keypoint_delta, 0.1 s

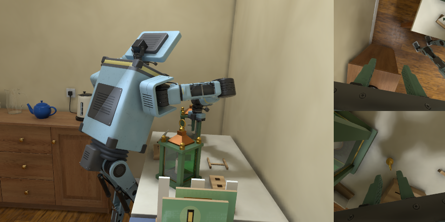R 214 492 1535, 0 100 0, 70 0 -71, 30. L -167 230 1981, 0 100 0, 0 0 -100, 55. Base. Camera 622, 1 24 97, 100 -5 0

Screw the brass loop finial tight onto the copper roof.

R500531498499500500500500500 L500501500500500500500500500 B500500500
